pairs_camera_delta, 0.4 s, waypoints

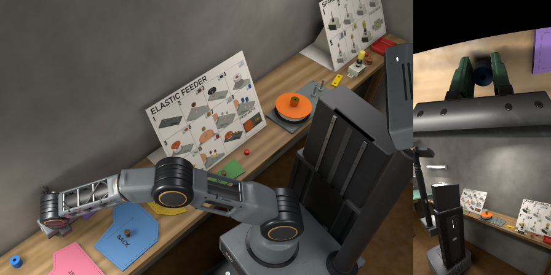R -440 267 1206, -23 43 87, 73 -52 45, 27. Base. Camera 1906, 0 -66 -75

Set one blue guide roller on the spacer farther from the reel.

position x=+19 y=-35 z=-27 grip=-27 | base forward=+0 left=+0 turn_left=+0.0
